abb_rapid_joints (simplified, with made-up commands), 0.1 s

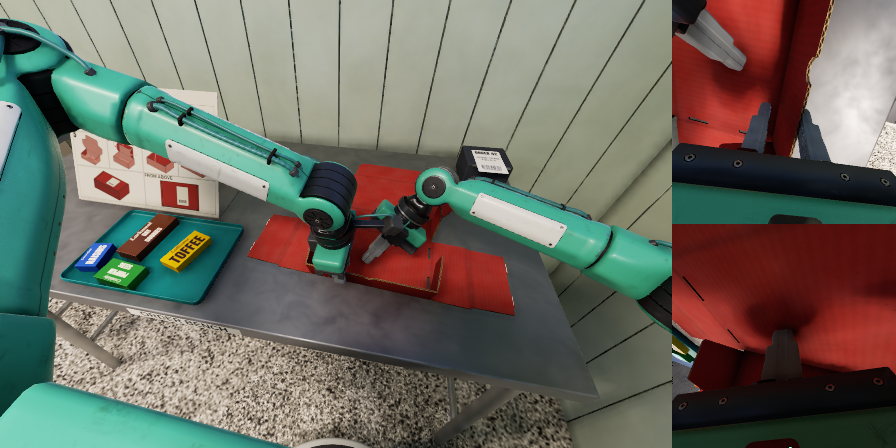R joints 75 27 -81 95 105 -70 71, 534 28 17, -26 52 -81, -20 -85 -48, 0. L joints 113 30 -114 126 88 -65 2, 459 73 57, 17 -8 -98, -98 4 -18, 29. Torso joints 484. Base. Head 12 44. Camera 134 17 499, 70 15 -70, 21 -98 0
T_ROB_R: MoveAbsJ [75.1,26.9,-81.4,95.4,105.0,-70.4,70.6], v10, fine, tool0;
T_ROB_R: g_MoveTo 0.0;
T_ROB_L: MoveAbsJ [112.6,30.4,-114.3,126.2,88.0,-64.6,1.6], v10, fine, tool0;
T_ROB_L: g_MoveTo 29.0;
Set_torso [484.0];
Set_base [0.0,0.0,0.0];
Set_head [11.9,44.0];

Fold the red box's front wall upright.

T_ROB_R: MoveAbsJ [74.8,26.7,-81.9,95.5,104.7,-70.4,70.8], v50, fine, tool0;
T_ROB_L: MoveAbsJ [111.0,32.3,-112.6,121.4,97.6,-64.5,-7.4], v200, fine, tool0;
T_ROB_L: g_MoveTo 0.0;
Set_torso [483.2];
Set_head [12.0,44.0];
